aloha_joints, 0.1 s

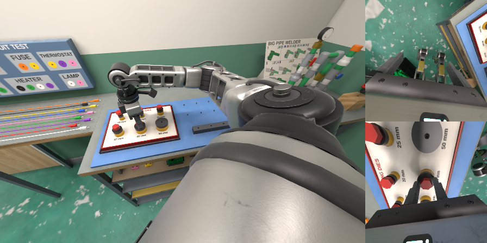R joints 67 50 -68 100 -104 97 -17, 454 -242 839, 0 0 -100, -90 45 0, 35. L joints 115 40 -86 111 116 -102 74, 361 136 1057, 0 0 -100, 0 -100 0, 110. Torso joints 341. Base. Head -53 46. Camera 88 -65 1216, 42 -56 -72, -80 -60 0
[2.014, 0.706, -1.499, 1.937, 2.023, -1.775, 1.291, 1.00, 1.168, 0.866, -1.188, 1.746, -1.816, 1.684, -0.293, 0.32, 0.341, 0.000, 0.000, 0.000, -0.931, 0.800]

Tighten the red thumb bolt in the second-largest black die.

[2.014, 0.706, -1.499, 1.937, 2.023, -1.775, 1.291, 1.00, 1.188, 0.872, -1.215, 1.748, -1.805, 1.669, -0.751, 0.32, 0.341, 0.000, 0.000, 0.000, -0.929, 0.800]
